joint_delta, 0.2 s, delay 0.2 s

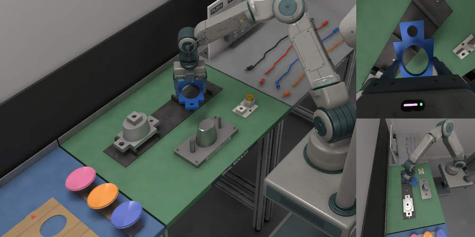R joints 27 43 55 94 141 -63 85, 590 88 109, 0 0 -100, -72 -69 0, 90. Torso joints 511. Base. Camera -370 1121 1307, 51 -51 -69, -74 -67 -6

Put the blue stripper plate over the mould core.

R556498624581450481167490 B500500500
